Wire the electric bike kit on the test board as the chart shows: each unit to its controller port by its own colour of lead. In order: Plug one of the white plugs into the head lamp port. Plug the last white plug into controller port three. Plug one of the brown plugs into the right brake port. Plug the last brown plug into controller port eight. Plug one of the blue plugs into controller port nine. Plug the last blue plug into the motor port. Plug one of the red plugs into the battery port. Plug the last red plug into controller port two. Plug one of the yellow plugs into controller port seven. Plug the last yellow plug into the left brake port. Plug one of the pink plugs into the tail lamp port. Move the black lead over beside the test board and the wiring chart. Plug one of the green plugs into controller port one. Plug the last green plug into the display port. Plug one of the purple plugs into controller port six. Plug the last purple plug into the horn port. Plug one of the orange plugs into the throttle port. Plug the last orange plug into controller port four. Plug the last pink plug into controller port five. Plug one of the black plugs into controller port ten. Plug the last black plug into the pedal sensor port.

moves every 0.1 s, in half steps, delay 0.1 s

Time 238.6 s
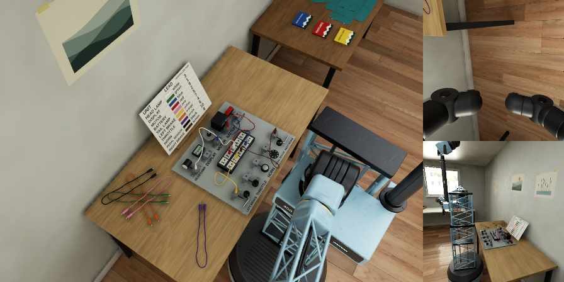C558 R589842234451581532562559448024t500476658i530624657m500523660r470624657e538732267

B537500500
B530500500
B523500500
B514500500
B506500500
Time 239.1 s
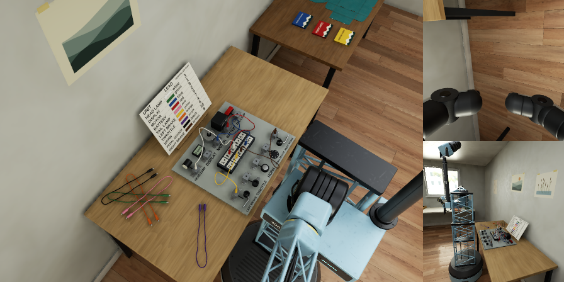C558 R578842221451581532562559448024t500476658i530624657m500523660r470624657e526732253

B501500497
B500500491
B500500483
B500500475
R497500501 B499500467
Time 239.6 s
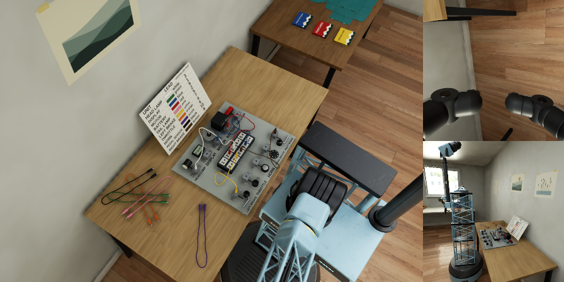C558 R573842221452581534560559446024t500476658i530624657m500523660r470624657e522732253

B499500461
B500500455
B500500449
R497500501 B500500443
B500500438
